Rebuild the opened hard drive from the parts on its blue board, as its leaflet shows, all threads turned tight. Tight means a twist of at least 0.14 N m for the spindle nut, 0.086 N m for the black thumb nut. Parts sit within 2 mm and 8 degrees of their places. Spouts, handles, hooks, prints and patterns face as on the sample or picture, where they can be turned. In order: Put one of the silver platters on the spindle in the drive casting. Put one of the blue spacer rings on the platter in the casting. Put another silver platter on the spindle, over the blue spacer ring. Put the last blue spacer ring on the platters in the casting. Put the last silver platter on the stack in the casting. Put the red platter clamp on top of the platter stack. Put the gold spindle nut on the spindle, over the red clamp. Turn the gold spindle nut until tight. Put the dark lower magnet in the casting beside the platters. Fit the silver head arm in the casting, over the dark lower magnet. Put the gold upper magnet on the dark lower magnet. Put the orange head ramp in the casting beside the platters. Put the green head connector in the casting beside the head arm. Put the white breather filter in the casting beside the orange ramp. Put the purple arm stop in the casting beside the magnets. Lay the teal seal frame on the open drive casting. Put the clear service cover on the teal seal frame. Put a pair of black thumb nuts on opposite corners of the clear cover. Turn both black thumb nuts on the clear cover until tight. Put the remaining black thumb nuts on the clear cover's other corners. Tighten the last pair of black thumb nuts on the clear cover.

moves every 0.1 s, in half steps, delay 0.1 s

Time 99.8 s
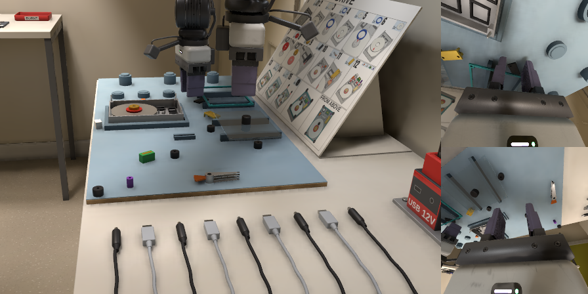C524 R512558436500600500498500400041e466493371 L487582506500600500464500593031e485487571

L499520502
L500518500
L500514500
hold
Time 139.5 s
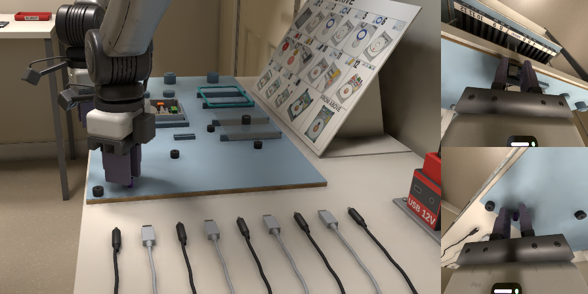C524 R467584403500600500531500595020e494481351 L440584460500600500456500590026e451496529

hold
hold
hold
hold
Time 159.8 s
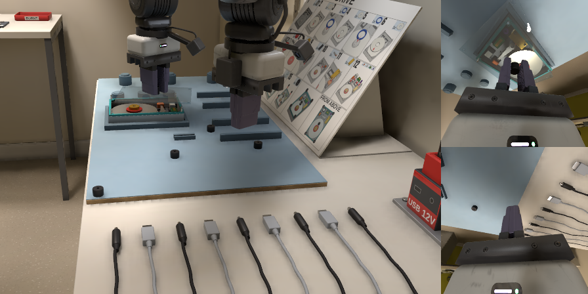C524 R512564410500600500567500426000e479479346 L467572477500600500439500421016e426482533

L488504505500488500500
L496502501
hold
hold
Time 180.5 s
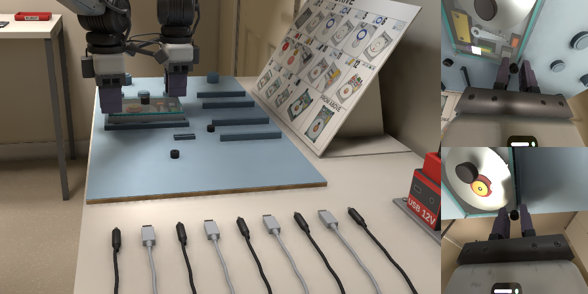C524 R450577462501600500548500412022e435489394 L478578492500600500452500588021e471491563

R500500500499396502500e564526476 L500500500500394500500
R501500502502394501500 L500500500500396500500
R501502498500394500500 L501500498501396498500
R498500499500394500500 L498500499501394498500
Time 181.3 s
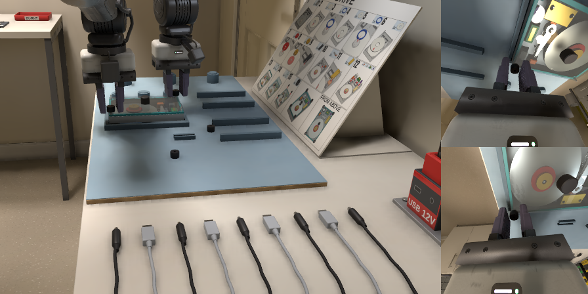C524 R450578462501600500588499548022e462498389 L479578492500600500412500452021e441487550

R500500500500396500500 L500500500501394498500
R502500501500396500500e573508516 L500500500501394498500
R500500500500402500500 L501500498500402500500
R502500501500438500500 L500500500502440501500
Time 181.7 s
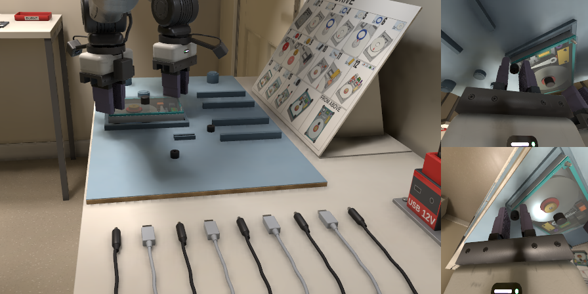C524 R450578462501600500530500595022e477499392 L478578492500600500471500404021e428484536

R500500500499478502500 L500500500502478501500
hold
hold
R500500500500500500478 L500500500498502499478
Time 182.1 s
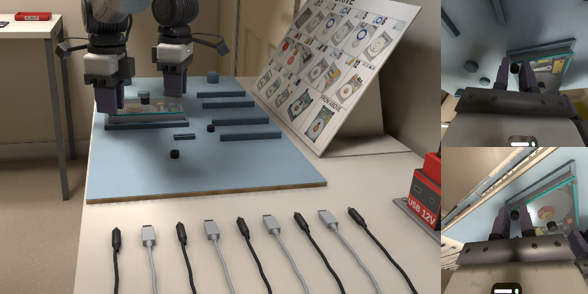C524 R450578462500600500520500598022e478499393 L478578492500600501480501402021e427483533

hold
hold
hold
hold
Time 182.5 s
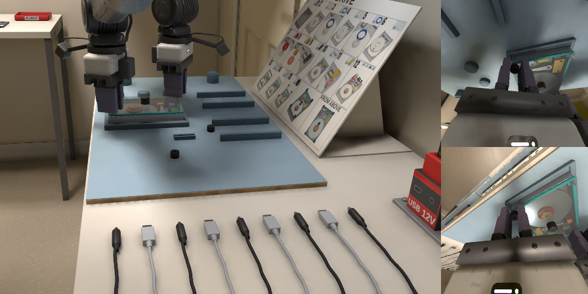C524 R450578462500600500520500598015e478499393 L478578492500600500480500402015e427483534

hold
R500500500500508500500 L500500500502508501500
R500500500500544500500 L500498500502544501500
R500500500500584500500 L501498498500582500500
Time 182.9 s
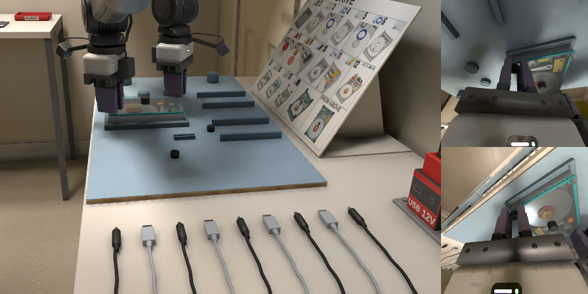C524 R450578462500600500533500594015e476499392 L478578492500600500467500406014e429484536

R499500502500602500500 L500500500500602500500
R500500500500604500500 L500500500500606500500
R500500500500606500500e438490491 L500500500500604500500
R500500500500606500500 L500500500500604500500
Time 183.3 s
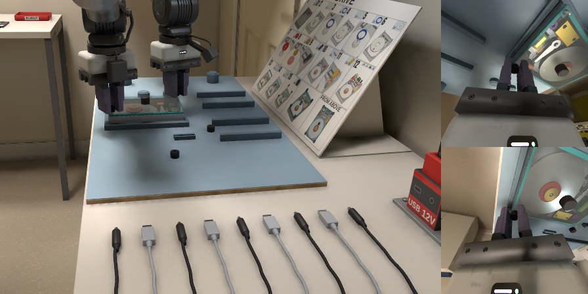C524 R450578462500600500589500545015e462497389 L478578492500600500411500455014e441488550

R500500500500606500500 L500500500500606500500
R500500500500606500500 L500500500500606500500
R500500500500604500500 L498500499500604500500
R500500500500604500500 L498500499500604500500
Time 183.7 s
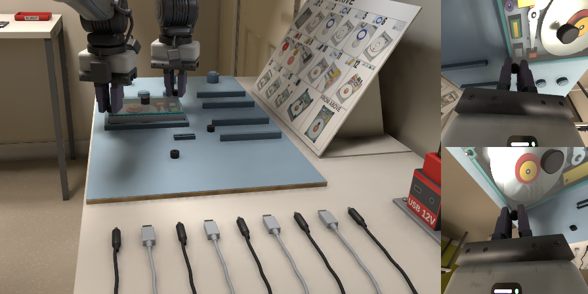C524 R450578462500600500595500469015e447494390 L479578492500600501405500531014e456490559

R500500500500606500500e443480516 L498500499500606500500
R500500500500606500500 L498500499500606500500
R499500502500606500500 L498500499499604502500
R499500502500606500500 L498500501499604502500
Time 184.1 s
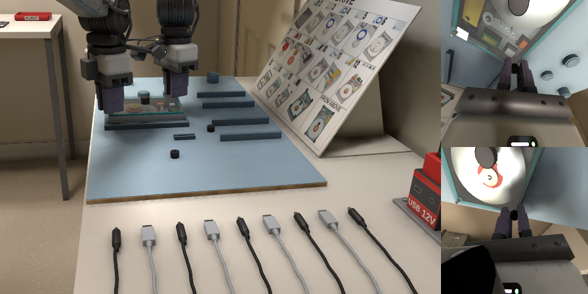C524 R450578462500600500545500411015e434489394 L479578492500600501455499589014e471491563

R499500502500604500500e446474534 L498500501499606502500
R499500502500604500500 L498500501499606502500
R499500502500606500500 L498500501499606502500
R499500502500606500500 L498500501499604502500
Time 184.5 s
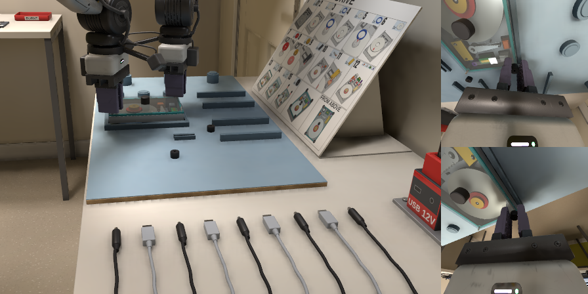C524 R450578462500600500469500405015e422483403 L479578492500600500532500595014e486491563

R499500502500606500500e460468550 L499500502499604502500
R499500502500604500500 L499500502499606502500
R499500502500604500500 L499500502500606500500
R499500502500598500500 L499500502500598500500
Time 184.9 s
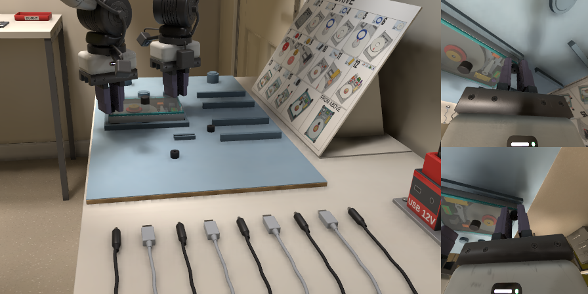C524 R450578462500600500411500454015e414475415 L478578492500600500589500545014e501490559

R499500502500562500500 L499500502500562500500
R499500502500522500500 L499500502500522500500
hold
hold
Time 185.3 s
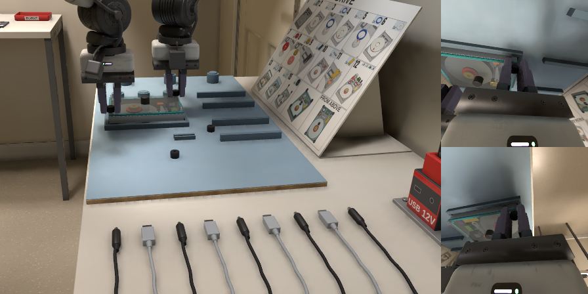C524 R450578462500600500402500481015e412472421 L478578492500600500598500518014e507490557

hold
hold
hold
hold
R501500502500500500510 L499500502500498500510
R501500502500500500507 L499500502500498500507
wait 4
R498500499500478500500e507510477 L501498496500476500500
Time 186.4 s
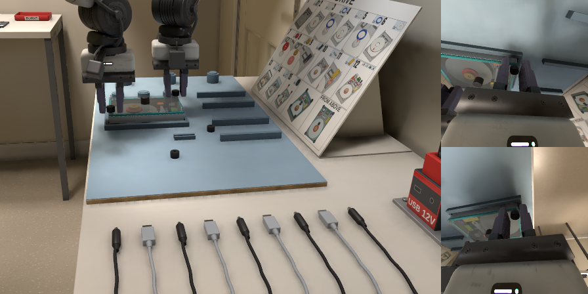C524 R450578463500600500402500481022e412472421 L478578493500600500598500519021e506490557

R500500500500436500500 L501498498500434500500
R501500498500404500500 L500500500500404500500
R498500499500394500500e536538436 L500502500500396500500
R498500499500394500500 L500500500500394500500
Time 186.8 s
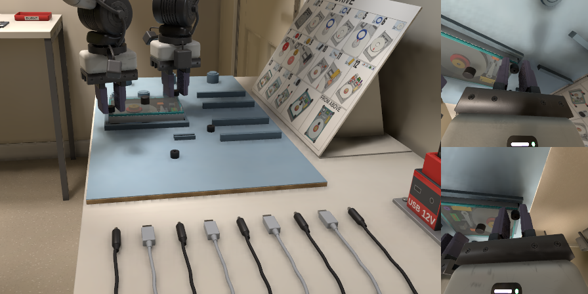C524 R450577463501600500424500435022e417478409 L478578492500600500577500564021e495491561

R500502500499396502500 L500500500500394500500
R499500502499396502500e549536450 L500500500501394498500
R500500500502394501500 L500500500501396498500
R501500498502394501500 L501500498500396500500
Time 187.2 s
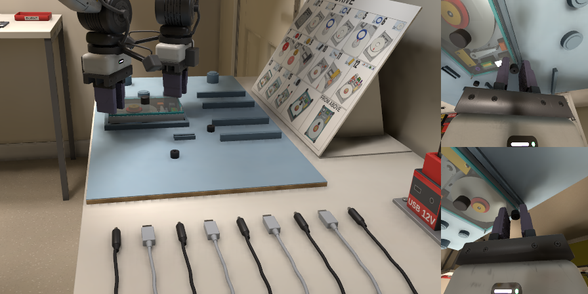C524 R450578463500600500491500400022e427486398 L478578493500600500508500600021e480491563

R500500500500396500500 L500500500500394500500
R501500502500396500500e561526471 L500500500501394498500
R500500500500394500500 L498500499501396498500
R501502498500394500500 L501500498500396500500
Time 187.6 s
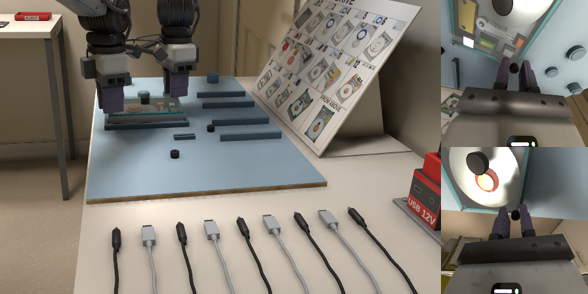C524 R450577463501600500564500423022e440491392 L478578492500600500436500577021e465491562

R500502500500394500500 L500500500500394500500
R500500500500396500500e569522488 L500500500500394500500
R500500500499396502500 L500500500500394500500
R502500501499394502500 L502500499501396498500
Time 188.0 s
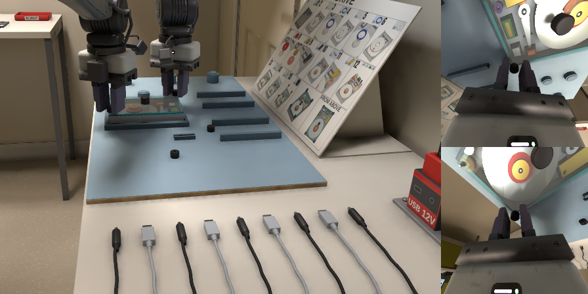C524 R450578462501600500600499491022e454496389 L478578492499600500400499508021e450489556

R500500500500394500500 L501500498501396498500
R500500500500396500500 L498500499500394500500
R500500500500396500500 L498500499500394500500
R501500502500394500500e573510514 L500498500502396501500
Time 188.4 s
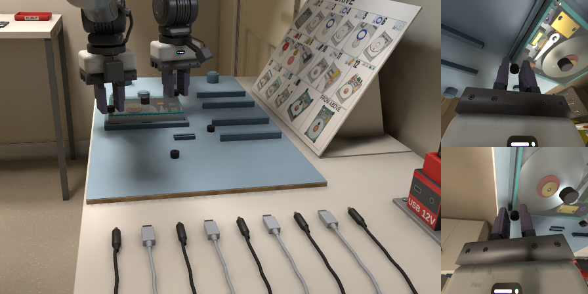C524 R450578462500600500577500564022e467498390 L478578492500600500424500435021e436486546

R500500500500394500500 L501500498502396501500e439480421
R502500501500418500500 L502500499501418498500
R500500500499460502500 L498500499501460498500
hold
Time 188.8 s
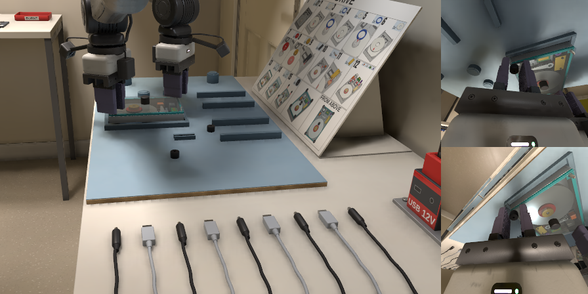C524 R450578462501600500521500598022e478499393 L478578492500600500479500402021e426483533

hold
hold
hold
hold
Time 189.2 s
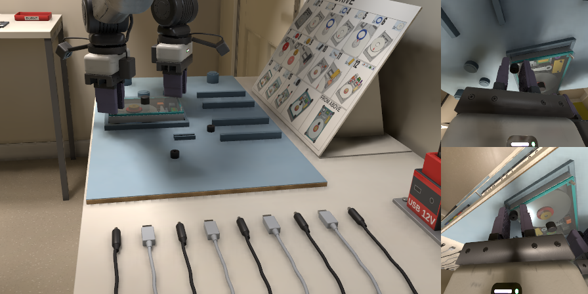C524 R450578463500600500520500598022e479499393 L478578492500600500480500402021e426483533

R499500498
hold
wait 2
R502500501500500500479 L500500500500500500479
L500500500
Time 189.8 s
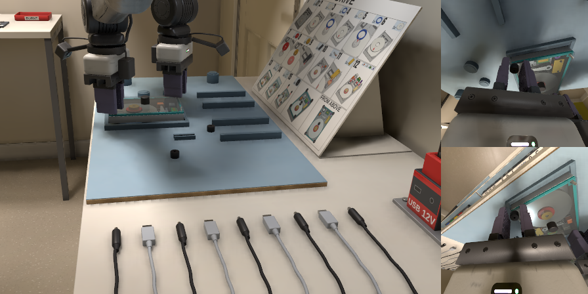C524 R450578462500600500520500598022e478499393 L478578492500600500480500402021e426483533

hold
hold
L500500500
hold
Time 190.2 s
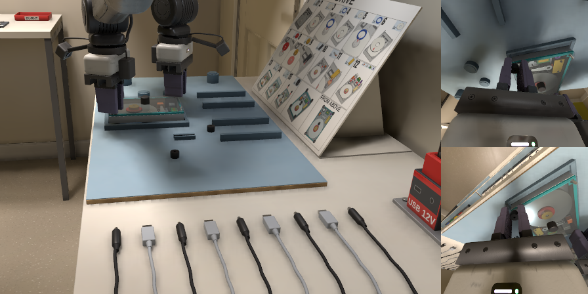C524 R450578462500600500520500598015e479499393 L478578492500600500480500402015e426483533

R500500500500508500500 L500500500500508500500
R499498502500544500500 L500500500500544500500
R499498502500582500500 L500500500500582500500
R499498502500602500500 L500500500500602500500
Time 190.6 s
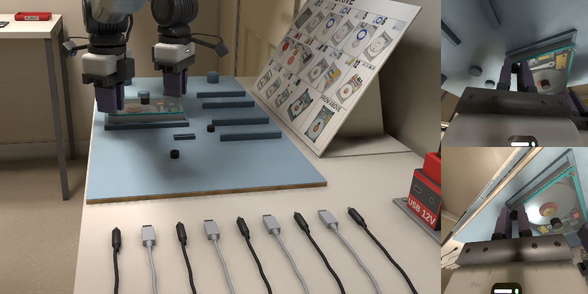C524 R450578462500600500550500587015e472499391 L478578492500600500450500413015e431485540

R500500500500606500500 L500500500500604500500
R500500500500606500500e436490491 L500500500500604500500
R500498500500604500500 L500500500500606500500
R500498500500604500500 L500500500500606500500
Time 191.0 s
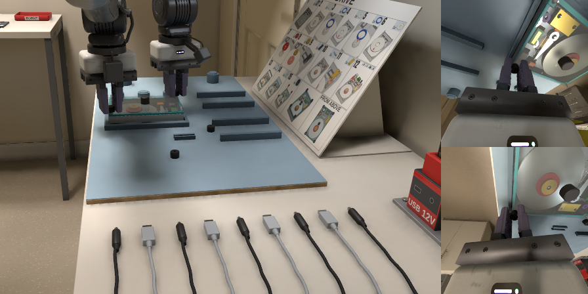C524 R450578462500600500596500527015e458497389 L478578492500600500404500473015e445488553

R499500502500606500500 L500500500500606500500
R499500502500606500500 L500500500500604500500
R499500502500606500500e440482511 L500500500500604500500
R500500500500606500500 L500500500500604500500
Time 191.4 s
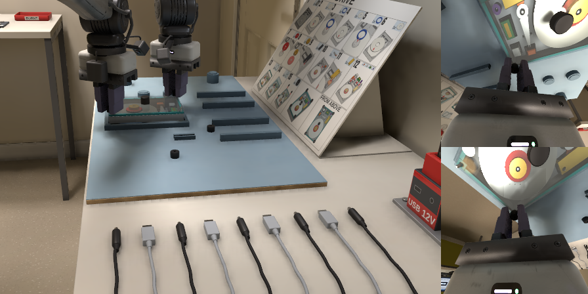C524 R450578462500600500587500451015e444493390 L478578492500600500413500549015e460490560

R502500501500606500500 L500500500500606500500
R502500501500604500500 L500500500500606500500
R502500501500604500500e445474529 L500500500500606500500
R502500501500606500500 L500500500500606500500
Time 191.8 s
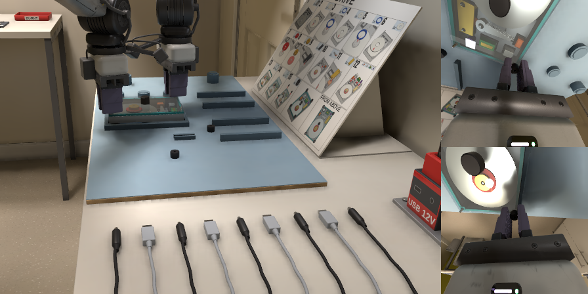C524 R450578462500600500527500404015e431488396 L478578492500600500474500596015e475491563

R502500501500606500500 L500500500500604500500
R502500501500604500500e451470544 L500500500500604500500
R502500501500604500500 L500500500500606500500
R502500501500606500500 L500500500500606500500
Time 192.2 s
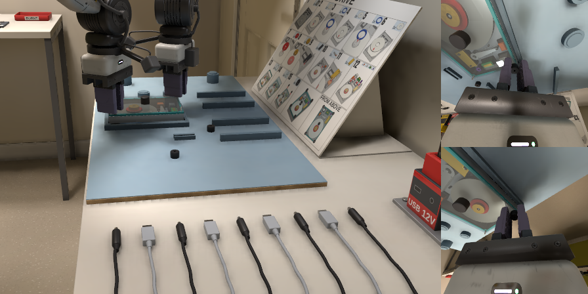C524 R450578462500600500451500413015e420481405 L478578492500600500549500587015e490491562

R502500501500606500500e462466555 L500500500500604500500
R502500501500606500500 L500500500500604500500
R500500500500598500500 L499500502500598500500
R500500500500562500500 L499500502500562500500
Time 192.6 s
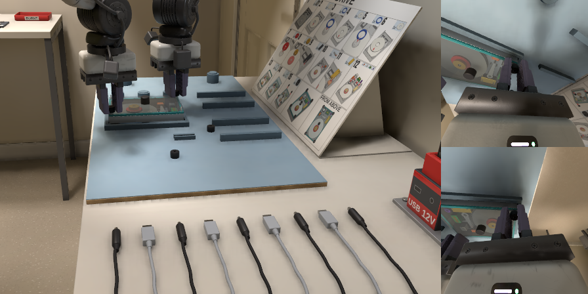C524 R450578462500600500404500471015e412473418 L478578492500600500596500529015e505490558

L499500502500522500500
hold
hold
R500500500500498500510 L499500502500500500510
R500500500500498500507 L499500502500500500507
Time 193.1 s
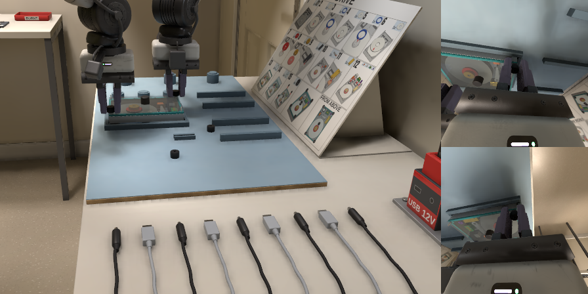C524 R450578462500600500402500481015e412472421 L478578492500600500598500519015e507490557

hold
hold
hold
hold
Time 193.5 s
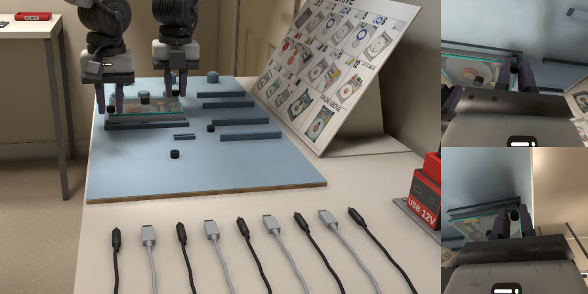C524 R450578462500600500402500481022e412472420 L478578493500600500598500518022e507490557

R500498500500476500500e506510479 L501500496500474500500
R500500500500436500500 L501500498500434500500
R501500498500406500500 L500500500500404500500
R500500500500396500500e537538434 L500500500500394500500
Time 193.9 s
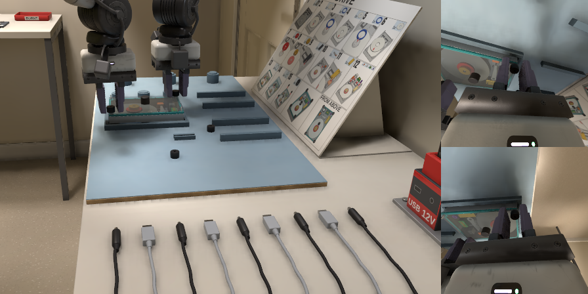C524 R450578462500600500412500452022e415476413 L478578492500600500588500548022e499490560

R500500500500394500500 L500500500501394498500
R498502499499394502500 L500500500501394498500
R498500501499394502500 L500500500500396500500
R500500500502394501500e554534452 L500500500500396500500
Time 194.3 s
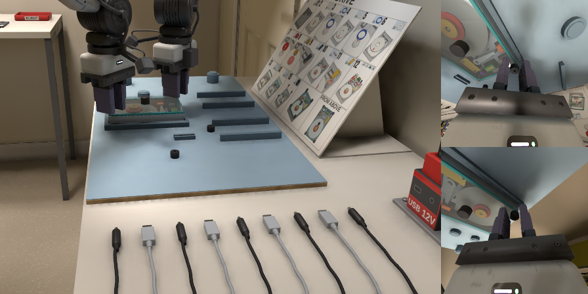C524 R450578462500600500472500404022e424484401 L478578492500600500528500596022e484491563

R502500499502396501500 L500500500501394498500
R501500498500396500500 L501500498500394500500
R499500502500394500500 L500500500500396500500
R499500502500394500500e565528474 L500500500500396500500
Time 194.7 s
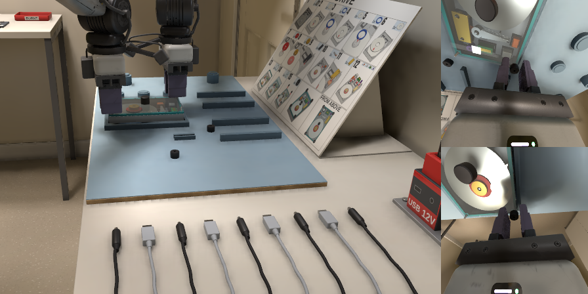C524 R450577462500600500548500412022e436490393 L478578492500600500452500588022e469491563

R501500498500394500500 L500500500501394498500
R500500500500396500500 L501500498501394498500
R500500500500396500500 L499500498500394500500
R502502501499394502500 L500500500500396500500
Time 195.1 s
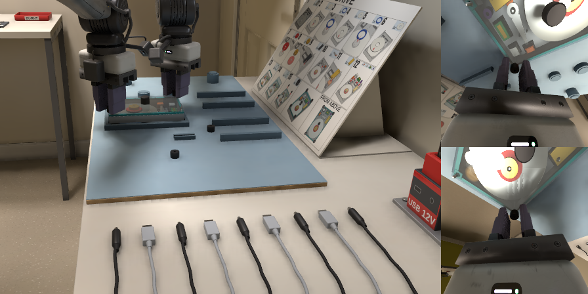C524 R450577462501600500596499472022e450495389 L478578492500600500404500528022e454490558

R502502501499394502500e572518497 L500500500500396500500
R500500500500396500500 L500500500500396500500
R500500500500396500500 L500500500500394500500
R499500502500396500500 L501500498500394500500
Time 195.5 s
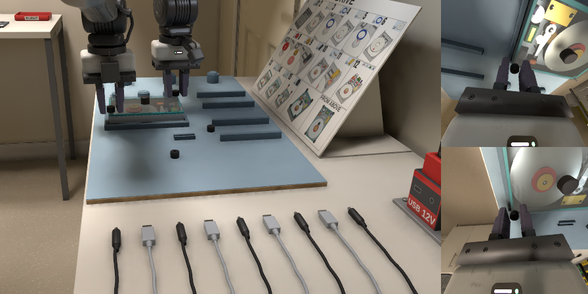C524 R450578462500600500588500548022e464498389 L478578492500600500412500452022e439487549

R502500501500394500500e573508514 L501500498502396499500
R500500500499394502500 L500500500502396499500
R500500500499418502500 L500500500500418500500
R500500500500460500500 L499498502500460500500
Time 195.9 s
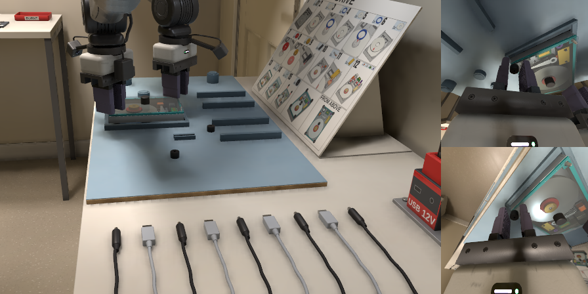C524 R450578462500600500530500595022e478499393 L478578492500600500470500405022e428484535

hold
L500500500
hold
R500500500500500500478 L500500500500500500478
hold
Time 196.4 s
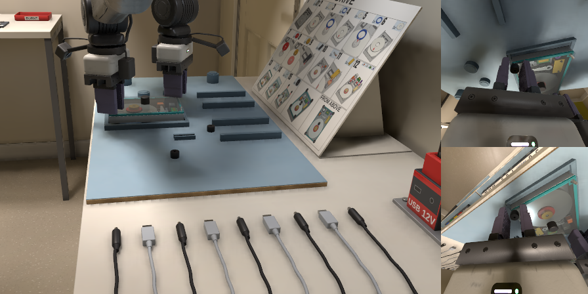C524 R450578462500600500520500598022e478499393 L478578493500600500480500402022e427483534

hold
hold
hold
hold
hold
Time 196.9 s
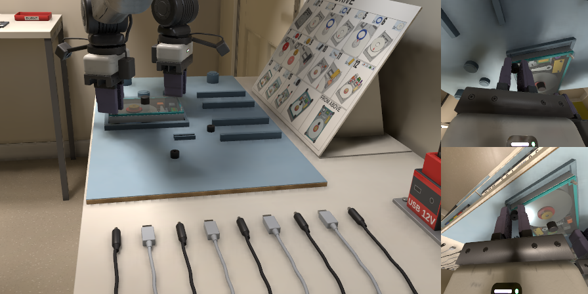C524 R450578462500600500520500598015e478499393 L478578492500600500480500402015e427483534

hold
R499500502500524500500 L500500500500524500500
R499500502500566500500 L501500498500566500500
R499500502502596501500 L501500498500596500500
R499500502502604501500 L500500500500604500500
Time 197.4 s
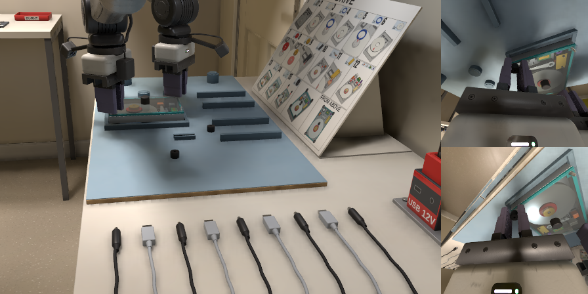C524 R450578462500600500549500587015e470499390 L478578492500600500450500413015e433486542

R499500502500606500500e436492489 L500500500500604500500
R499500502500606500500 L500500500500606500500
R499500502500606500500 L500500500500606500500
R499500502500606500500 L500500500500604500500
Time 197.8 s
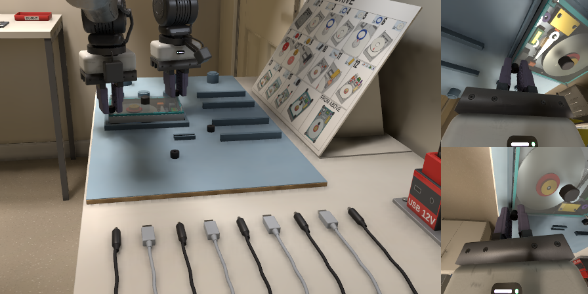C524 R450578462500600500596500527015e456497389 L479578492500600500403500474015e447489554

R499500502500606500500 L498500499500604500500
R499500502500606500500e441480509 L498500499500606500500
R499500502502604501500 L498500499500606500500
R500500500500606500500 L498500499500606500500
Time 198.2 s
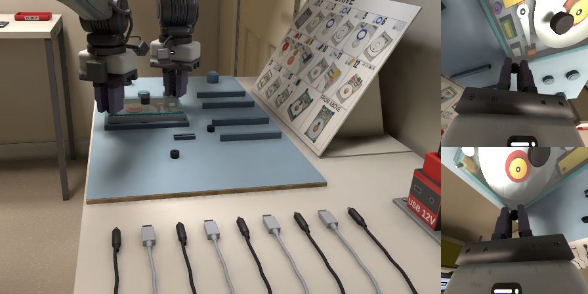C524 R450578462500600500587500451015e443492391 L479578492500600500413500550015e462490561

R500500500500606500500 L498500501500604500500
R500500500500606500500 L498500501500604500500
R502500501500606500500e447474530 L498500501499606502500
R502500501500604500500 L498500501499606502500
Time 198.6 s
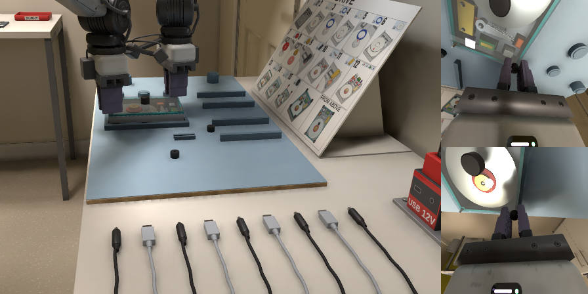C524 R450578462500600500526500404015e430487397 L478578492500600500473500596015e477491563

R502500501500604500500 L500500500500604500500
R500500500500606500500 L500500500500604500500
R500500500500606500500e456468549 L500500500500606500500
R500500500500604500500 L499500502500606500500
